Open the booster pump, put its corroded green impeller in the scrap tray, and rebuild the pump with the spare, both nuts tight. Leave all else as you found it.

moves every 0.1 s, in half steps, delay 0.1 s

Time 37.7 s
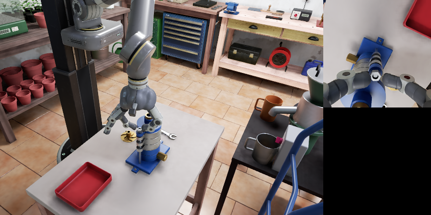C536 R485627403500600500403500525018t500478659i530603672m500519660r470612667e478524495

R502500502500608502500i500511493r500506495
R502500500500606502500t500502499i500521485r500514489
R502502500500606500500t500504499i500517488m500497499r500511492
R500502500500600500500i500512491m500497500r500508493
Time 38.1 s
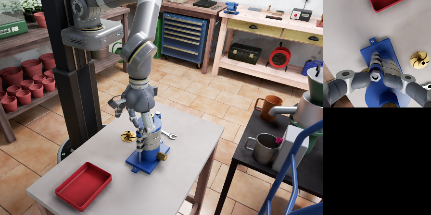C536 R486627403500600500453500588019t500478658i530613666m500519660r470617663e484531498

R500502502500560500500t500505500m500495500
R500504500500510500500
R498504500500454500500t500499500m500495500r500503497
R498504502500412500500t500499500m500499500
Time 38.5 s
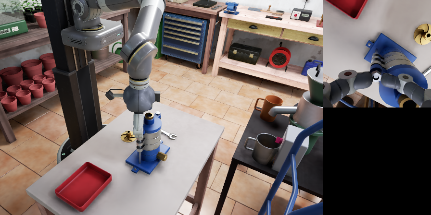C536 R486628403500600500496500600011t500481658i530625657m500515660r470621660e487536499

R498504502500394500500t500502499i500497502m500495498r500503498
R498502500500390500500t500503499i500495504m500497498r500501499
R498502500500392500500i500494505m500496498
R500502500500392500500i500495504r500498502e478474488
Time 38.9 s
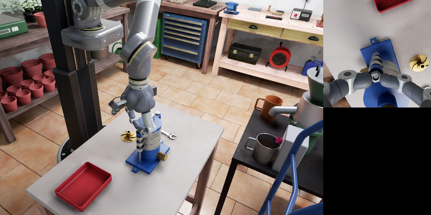C536 R485628403500600500431500572011t500480657i530622659m500514660r470622660e482528497

R500502500500392500500i500496504r500496503
R500504500500392502500
R500504500500394500500t500503499i500498502r500498501
R500502500500400500500i500501499r500498502
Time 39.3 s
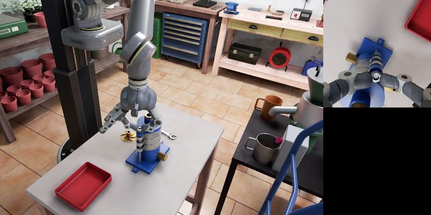C536 R485628402500600500400500499010t500481657i530618663m500514659r470618663e477522494

R500498500500436500500
R500492502500476500500
Rt500503499i500499500r500502499
R500496500
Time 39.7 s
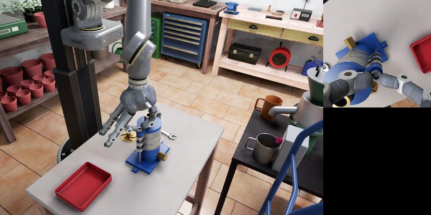C536 R485627402500600500413500452009t500481657i530618662m500514659r470617664e472518492

Rt500504499i500496503m500494498r500501499
Rt500505498i500496503m500493497
R500498500i500495504
R500492500t500506497i500495503m500491496r500501499
